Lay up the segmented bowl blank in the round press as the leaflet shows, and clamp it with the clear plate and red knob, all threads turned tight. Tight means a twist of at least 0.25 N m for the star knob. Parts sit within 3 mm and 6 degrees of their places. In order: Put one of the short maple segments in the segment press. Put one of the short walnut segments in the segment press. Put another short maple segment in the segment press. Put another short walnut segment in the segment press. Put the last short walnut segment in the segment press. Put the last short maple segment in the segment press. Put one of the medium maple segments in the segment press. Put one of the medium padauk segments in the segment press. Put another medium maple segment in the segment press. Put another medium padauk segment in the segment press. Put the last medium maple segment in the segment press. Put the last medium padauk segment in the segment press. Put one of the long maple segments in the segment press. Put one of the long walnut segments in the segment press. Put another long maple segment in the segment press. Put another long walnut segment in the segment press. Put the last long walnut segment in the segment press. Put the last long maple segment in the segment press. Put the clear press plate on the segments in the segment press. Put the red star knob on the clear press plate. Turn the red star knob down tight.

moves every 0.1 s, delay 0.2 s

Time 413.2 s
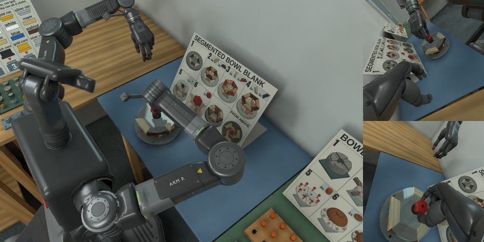C552 R475704421500600500493500600021t513522624i517571625m507544569r490541563l479540556e529659336 L458693489499600501442499581048t515485625i523422626m506421626r490460566l479461560e379661479

Rt501495500i499505500
Rt494497500i505503500
Rt485501500i513499500
Rt480506500i519494500
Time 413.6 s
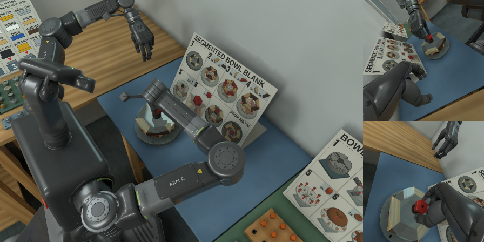C552 R475704421500600500493500600027t517518624i514576625m507544569r490541563l479540556e528659336 L457693489499600501442499581048t515485625i523422626m506421626r490460566l479461560e379661479

Rt482509500i517492500
Rt492510500i508491500
Rt502511500i499489499
Rt508513500i493488498
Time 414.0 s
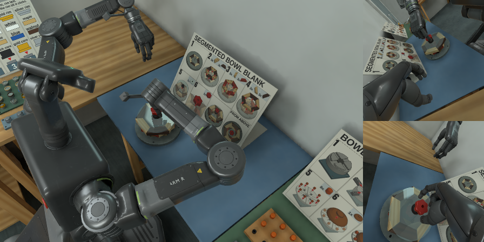C552 R475704421500600500493500600021t496521625i533572625m507544569r490541563l479540556e528659336 L458693489499600501442499581048t515485625i523422626m506421626r490460566l479461560e379661479

Rt511509500
Rt510507500i494493498
Rt511506500i493493498
Rt512506499i492494498
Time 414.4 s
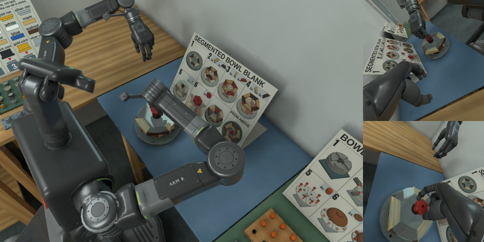C552 R475704421500600500493500600010t496529624i533564625m507544569r490541563l479540556e528659336 L458693489499600501442499581048t515485625i523422626m506421626r490460566l479461560e379661479

Rt513507498i491494497
Rt514508498i491493497
Rt514509497i491492497
Rt513510498i492491498
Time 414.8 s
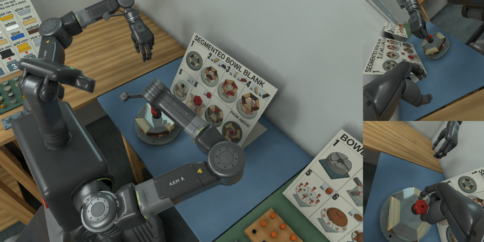C552 R475704421500600500493500600017t502524624i527569625m507544569r490541563l479540556e528659336 L458693489499600501442499581048t515485625i523422626m506421626r490460566l479461560e379661479

Rt511511497i494490498
Rt505500500i496501500
Rt503497500i498503500
Rt501495500i499505500
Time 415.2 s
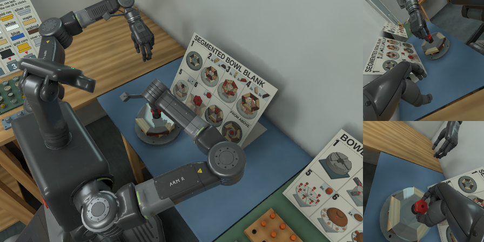C552 R476704421500600500493500600021t514521624i515572625m507544569r490541563l479540556e529659336 L458693489499600501442499581048t515485625i523422626m506421626r490460566l479461560e379661479

Rt498496500i502504500
Rt489499500i510501500
Rt482504500i518496500
Rt480509500i519492500
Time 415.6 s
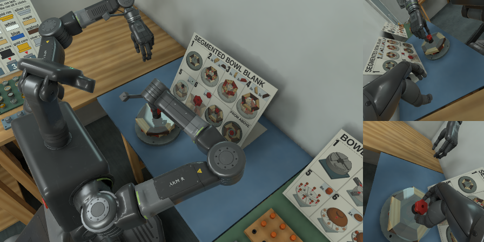C552 R475704421500600500493500600028t516517624i514577625m507544569r490541563l479540556e528659336 L457693489499600501442499581048t515485625i523422626m506421626r490460566l479461560e379661479

Rt488510500i512491500
Rt498511500i502490499
Rt507512500i495488498
Rt509512499i493488497
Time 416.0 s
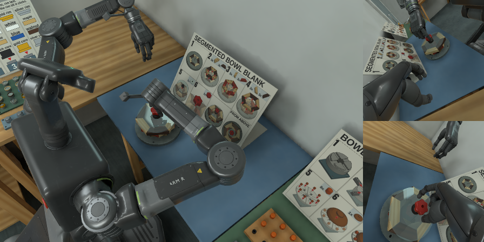C552 R475704421500600500493500600021t496522625i534572625m507544569r490541563l479540556e528659336 L458693489499600501442499581048t515485625i523422626m506421626r490460566l479461560e379661479

Rt510507500i494492498
Rt510506500i493493498
Rt511506499i492494498
Rt513506499i492494498
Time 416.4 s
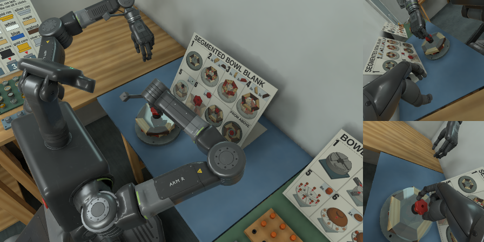C552 R475704421500600500493500600010t497528624i533564625m507544569r490541563l479540556e528659336 L458693489499600501442499581048t515485625i523422626m506421626r490460566l479461560e379661479

Rt514507498i491494497
R500499498t515508498i491493497
Rt514510498i491492498
Rt512511498i492490498
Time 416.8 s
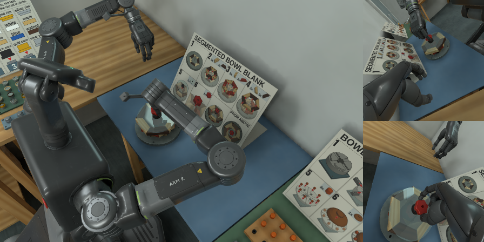C552 R475704421500600500493500600017t502524624i528568625m507544569r490541563l479540556e529659336 L458693489499600501442499581048t515485625i523422626m506421626r490460566l479461560e379661479

Rt510512497
Rt504499499i497502500
Rt502495499i499504500
Rt499495500i500505500
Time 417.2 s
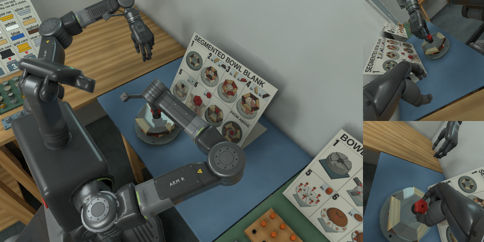C552 R475704421500600500493500600022t514521625i515573625m507544569r490541563l479540556e529659336 L458693489499600501442499581048t515485625i523422626m506421626r490460566l479461560e379661479

Rt493498500i507502500
Rt484502500i515498500
Rt480507500i519493500
Rt484510500i515491500
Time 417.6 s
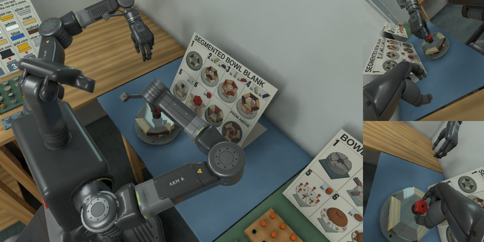C552 R475704421500600500493500600029t515516624i516577625m507544569r490541563l479540556e529659336 L457693489499600501442499581048t515485625i523422626m506421626r490460566l479461560e379661479

Rt494510500i506491499
Rt504512500i498489499
Rt509513500i493488498
Rt510508500i494492498
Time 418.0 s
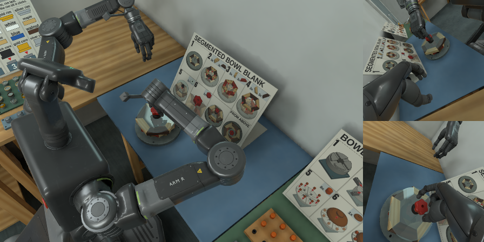C552 R475704421500600500493500600016t494525624i535568625m507544569r490541563l479540556e529659336 L458693489499600501442499581048t515485625i523422626m506421626r490460566l479461560e379661479

Rt510507500i494493498
Rt511506500i493493498
Rt512506499i492494498
Rt513506498i491494497
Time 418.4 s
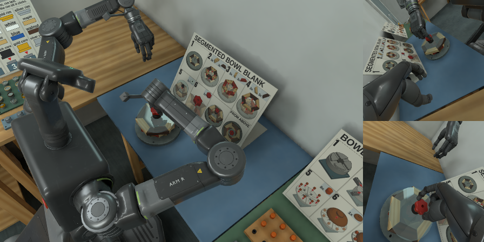C552 R475704421500600500493500600011t497528624i532565625m507544569r490541563l479540556e529659336 L458693489499600501442499581048t515485625i523422626m506421626r490460566l479461560e379661479

Rt514507498i490493497
Rt514509498i491492498
Rt513510498i492491498
Rt511512497
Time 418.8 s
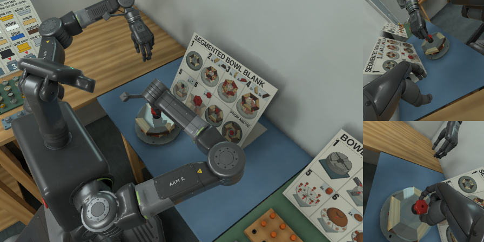C552 R475704421500600500493500600019t505523624i524570625m507544569r490541563l479540556e529659336 L458693489499600501442499581048t515485625i523422626m506421626r490460566l479461560e379661479

Rt505499500i496501500
Rt503496500i498504500
Rt502495500i499505500
Rt497497500i504503500
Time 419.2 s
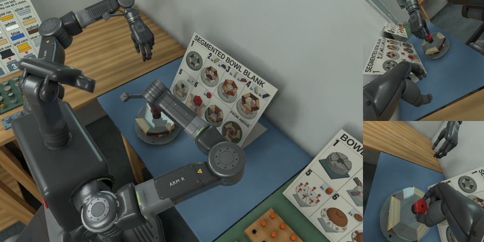C552 R476704421500600500493500600023t515521624i515573625m507544569r490541563l479540556e529659336 L458693489499600501442499581048t515485625i523422626m506421626r490460566l479461560e379661479

Rt487500500i512500500
Rt480505500i518495500
Rt481509499i518491499
Rt490510499i510491499
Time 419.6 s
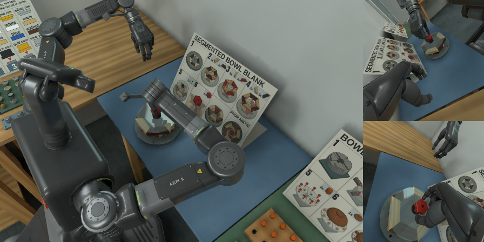C552 R475704421500600500493500600029t512516625i519577625m507544569r490541563l479540556e529659336 L457693489499600501442499581048t515485625i523422626m506421626r490460566l479461560e379661479

Rt500511500i500490499
Rt507512500i494488499
Rt509511500i493489498
Rt510507500i494493498
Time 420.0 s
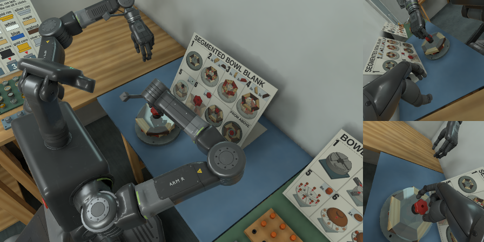C552 R475704421500600500493500600015t494526624i536568625m507544569r490541563l479540556e529659336 L458693489499600501442499581048t515485625i523422626m506421626r490460566l479461560e379661479

Rt511506500i494494498
Rt512506500i493494498
Rt513506499i492494498
Rt514507498i491494497
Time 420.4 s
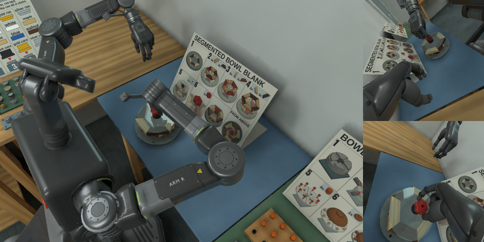C552 R475704421500600500493500600012t498528624i532565625m507544569r490541563l479540556e529659336 L458693489499600501442499581048t515485625i523422626m506421626r490460566l479461560e379661479

Rt514508497i490493497
Rt514509497i491492497
Rt512511498i493490498
hold
